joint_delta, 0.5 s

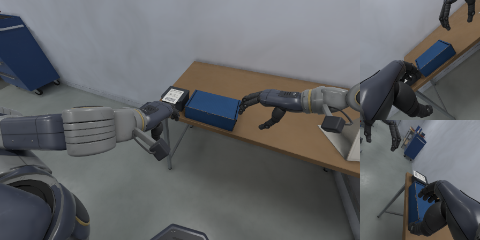R joints 58 79 -62 100 106 -68 -24, 484 -137 985, 14 27 -95, 43 85 31, 64, tips 15 7 124, 21 86 126, 4 86 125, -13 87 122, -27 89 109. L joints 61 96 -60 142 67 -81 67, 377 120 983, 30 -9 -95, -91 28 -31, 73, tips 15 -3 124, 21 -91 125, 4 -91 125, -13 -91 122, -28 -92 108. Torso joints 445. Base. Head 13 45. Camera 111 18 1309, 68 16 -71, 23 -97 0

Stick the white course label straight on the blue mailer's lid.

R499503502498502498501499t500500500m500500500r500500500l500500500 L505456356461241557501469t500482500i500517500m500517500r500517500l500517501 T498 B500500500 E499500
